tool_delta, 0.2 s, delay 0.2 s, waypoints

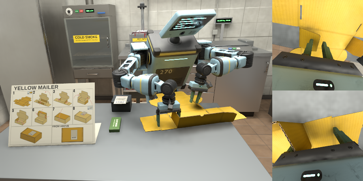R 157 567 922, 1 100 -3, -98 0 -17, 101. L 349 530 1113, -21 98 -4, -96 -21 -16, 30. Base. Camera 583, -1 37 93, 100 4 0

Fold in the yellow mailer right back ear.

R499501514499497501499 L503490460510500500501 B500500500
